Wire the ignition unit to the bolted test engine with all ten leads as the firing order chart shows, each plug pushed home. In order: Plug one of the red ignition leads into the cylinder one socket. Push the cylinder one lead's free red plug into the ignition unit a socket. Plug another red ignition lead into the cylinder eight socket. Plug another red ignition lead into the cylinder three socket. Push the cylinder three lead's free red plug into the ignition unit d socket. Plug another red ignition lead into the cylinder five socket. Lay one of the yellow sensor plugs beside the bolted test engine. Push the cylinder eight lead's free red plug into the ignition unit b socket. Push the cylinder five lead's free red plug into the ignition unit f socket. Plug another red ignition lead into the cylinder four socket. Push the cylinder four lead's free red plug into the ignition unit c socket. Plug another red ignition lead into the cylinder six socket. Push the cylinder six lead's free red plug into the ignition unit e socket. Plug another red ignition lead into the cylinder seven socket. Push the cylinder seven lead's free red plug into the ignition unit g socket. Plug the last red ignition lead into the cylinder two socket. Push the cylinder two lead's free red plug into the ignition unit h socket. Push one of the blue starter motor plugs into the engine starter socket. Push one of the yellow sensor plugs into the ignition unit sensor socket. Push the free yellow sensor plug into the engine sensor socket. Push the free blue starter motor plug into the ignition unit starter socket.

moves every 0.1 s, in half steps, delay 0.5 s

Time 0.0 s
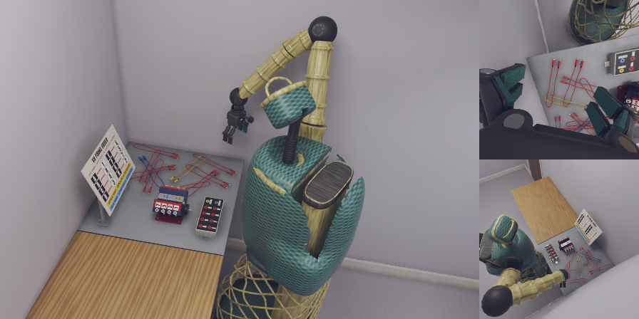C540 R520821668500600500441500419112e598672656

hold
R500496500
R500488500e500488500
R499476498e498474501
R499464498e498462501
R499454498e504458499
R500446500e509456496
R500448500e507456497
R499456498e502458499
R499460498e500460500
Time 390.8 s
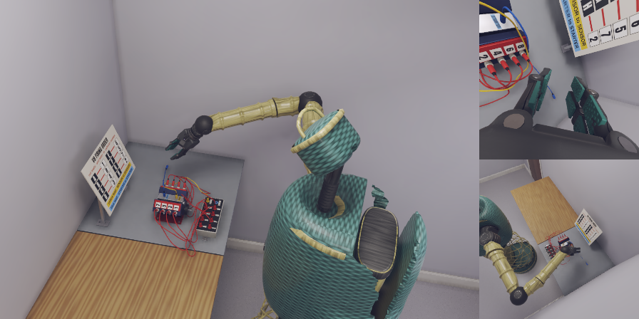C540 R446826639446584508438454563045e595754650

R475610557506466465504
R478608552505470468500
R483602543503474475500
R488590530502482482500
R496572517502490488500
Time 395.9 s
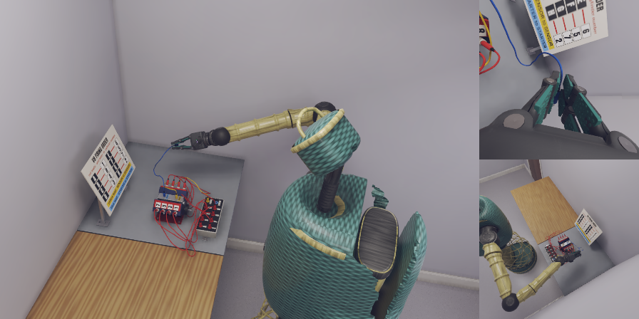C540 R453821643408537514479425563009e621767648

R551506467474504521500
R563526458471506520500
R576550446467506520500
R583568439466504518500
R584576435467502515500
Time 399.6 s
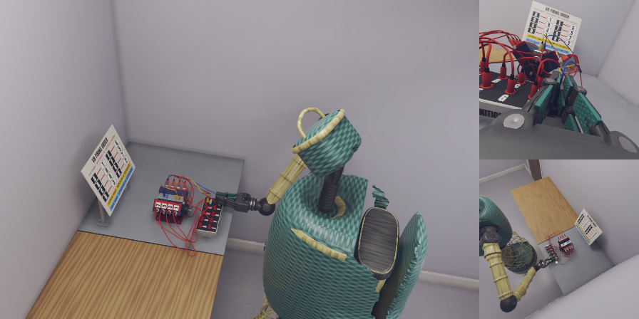C540 R505868605401499515515499599009e627779646

R499500498499498498507
hold
hold
hold
hold
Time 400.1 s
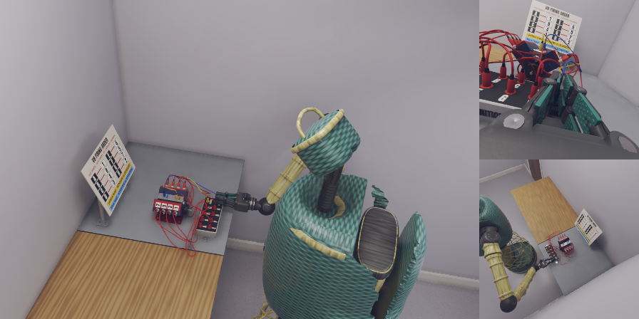C540 R505868605401499515515499599010e627779646

R506498498
R514494497
R526480496
R536462494500500500509
R542436492
R542414492500500500528
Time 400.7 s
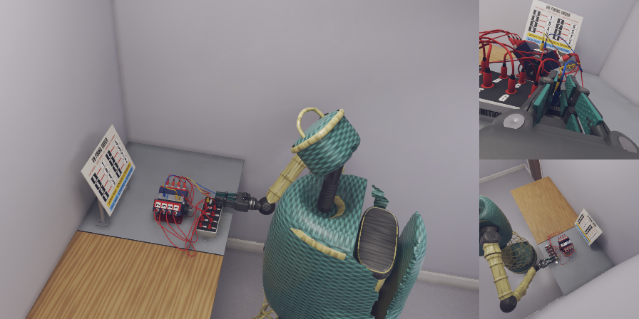C540 R505868604401500514514500599016e627779646

R536394492
R529388493500500500534
R524400495e569424468
R518416497501498502519e555438470
R512444497
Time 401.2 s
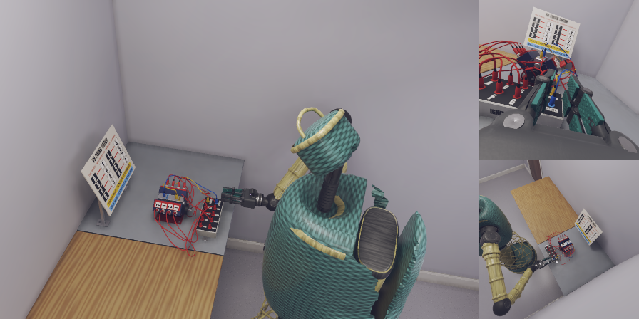C540 R515855603401501515515500599037e640767643

R506466498
R504486499
R500494500
hold
hold
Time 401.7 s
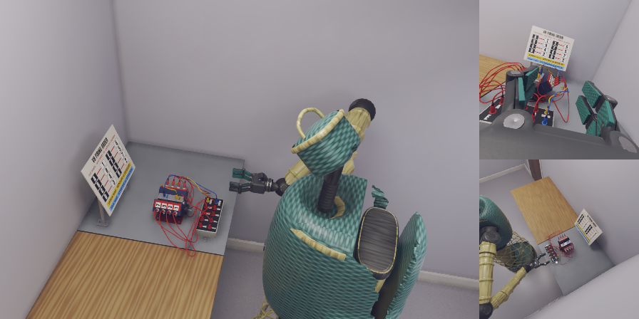C540 R521831602401501515515500599080e657750635

hold
hold
hold
R500502500
hold
hold
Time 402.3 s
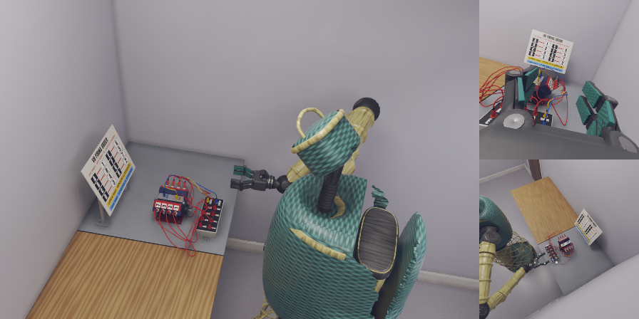C540 R521829602401500514514500599080e659748634

hold
hold
hold
hold
hold
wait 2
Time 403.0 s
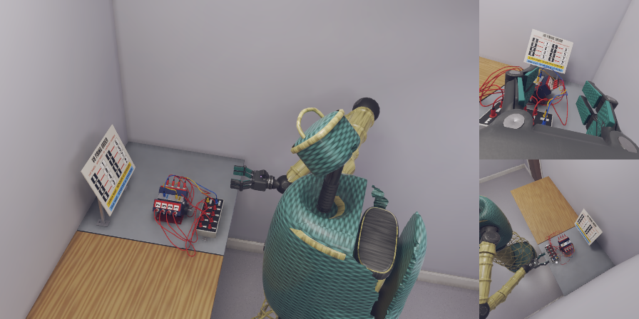C540 R521830602401500514514500599080e658748634

hold
hold
hold
hold
hold
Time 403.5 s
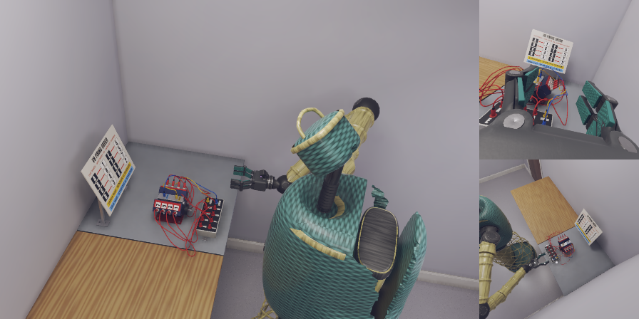C540 R521830602401500514514500599080e658748634

done
